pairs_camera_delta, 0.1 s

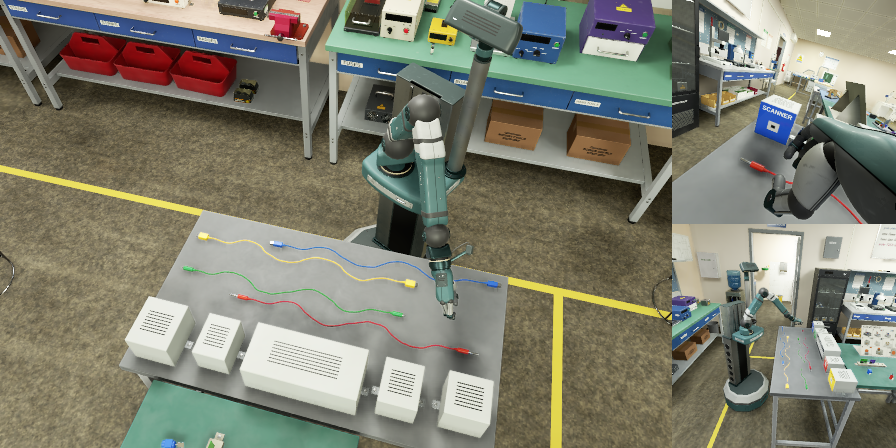R 352 259 1588, 38 76 53, -29 64 -71, 15, tips 17 26 106, 17 68 108, 6 44 74. Base. Camera 2369, 0 -61 -79

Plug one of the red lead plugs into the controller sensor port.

position x=+5 y=+41 z=+0 rotation rx=+0.2 ry=-0.1 rz=+0.0 thumb thumb_x=+0 thumb_y=+0 thumb_z=+0 index index_x=+0 index_y=+0 index_z=+0 middle middle_x=+0 middle_y=+0 middle_z=+0 | base forward=+0 left=+0 turn_left=+0.0
